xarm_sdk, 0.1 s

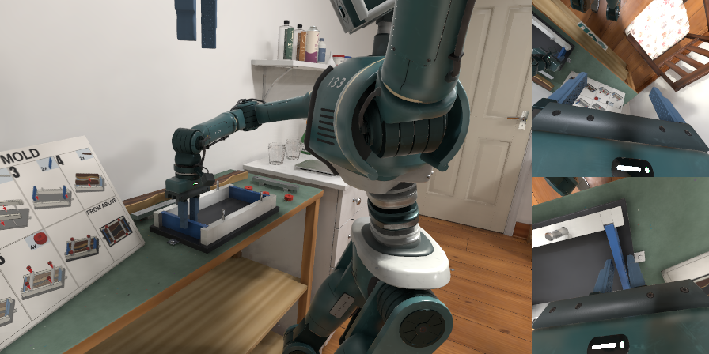R 442 -83 894, 1 1 -100, 49 87 1, 24. L 332 252 1309, 0 0 -100, 0 100 0, 110. Base. Camera 223 721 1262, 3 -96 -28, -100 -4 4
right.set_servo_cartesian([442.3, -83.5, 893.8, 179.2, 0.3, 150.5])
right.set_gripper_position(189)
left.set_servo_cartesian([331.8, 251.7, 1308.5, -180.0, 0.0, -180.0])
left.set_gripper_position(850)
base.move(0.0, 0.0, 0.0)

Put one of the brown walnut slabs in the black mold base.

right.set_servo_cartesian([450.4, -96.4, 932.8, 179.2, 0.3, 146.0])
right.set_gripper_position(235)
left.set_servo_cartesian([331.7, 251.7, 1308.5, -180.0, 0.0, -180.0])
